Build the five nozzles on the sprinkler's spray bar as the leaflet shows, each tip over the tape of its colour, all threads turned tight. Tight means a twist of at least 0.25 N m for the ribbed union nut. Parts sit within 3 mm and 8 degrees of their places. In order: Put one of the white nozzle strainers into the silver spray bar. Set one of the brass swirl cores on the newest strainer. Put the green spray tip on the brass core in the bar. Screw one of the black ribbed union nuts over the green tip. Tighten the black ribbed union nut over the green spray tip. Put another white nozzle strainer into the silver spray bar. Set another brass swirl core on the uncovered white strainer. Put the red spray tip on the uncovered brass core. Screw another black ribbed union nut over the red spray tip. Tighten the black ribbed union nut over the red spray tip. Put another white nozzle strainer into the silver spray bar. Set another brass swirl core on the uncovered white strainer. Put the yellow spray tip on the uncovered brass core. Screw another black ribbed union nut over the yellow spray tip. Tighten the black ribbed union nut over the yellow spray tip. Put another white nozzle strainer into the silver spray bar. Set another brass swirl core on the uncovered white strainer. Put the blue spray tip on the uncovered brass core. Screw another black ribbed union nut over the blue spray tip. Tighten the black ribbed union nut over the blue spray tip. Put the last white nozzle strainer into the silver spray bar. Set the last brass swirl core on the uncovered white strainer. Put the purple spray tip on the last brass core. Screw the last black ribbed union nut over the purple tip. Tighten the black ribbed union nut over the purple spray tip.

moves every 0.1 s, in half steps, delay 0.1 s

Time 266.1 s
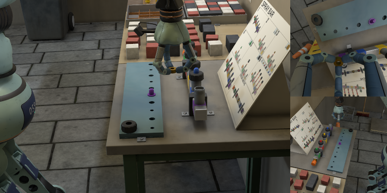C524 R516624557499600500570500571018t500483631i515508631m485508631e441522583

R580506503501494498500
R556508502
R531508501
hold
hold
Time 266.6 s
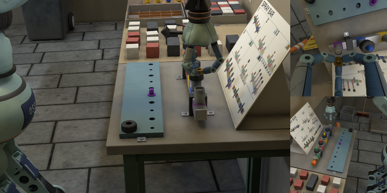C524 R532626557499600500568500574018t500483631i515508631m485508631e454536582

hold
R500500500
hold
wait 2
R500516500
R500534500
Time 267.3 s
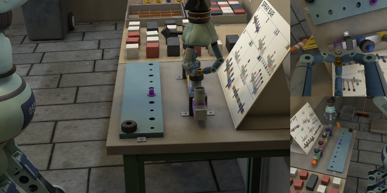C524 R532626557500600500568500573018t500483631i515508631m485508631e453536582

R500542500
R500536500
R500528500
R500522500
R500514500
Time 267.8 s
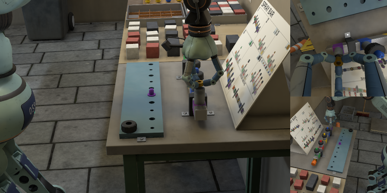C524 R532636557500600500568500574018t500483631i515508631m485508631e456539581

R500508500
R500504500
hold
Ri495496497m506496496
hold
